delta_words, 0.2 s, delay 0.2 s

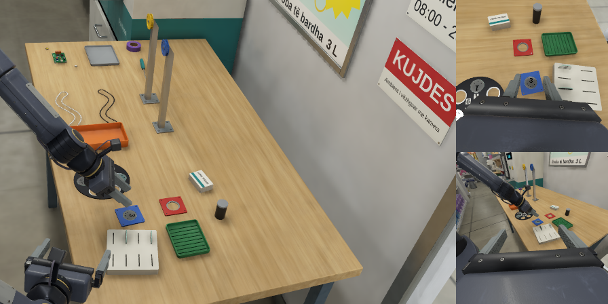R -149 864 719, 11 27 96, 99 -2 -10, 110. L -91 1027 1065, 67 73 12, 18 0 -98, 47. Camera 1109, 11 61 78, 98 -18 0

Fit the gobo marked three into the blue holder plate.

R tipaway 0 L left 36 up 57 near 7 tipaway 1 tipright 5
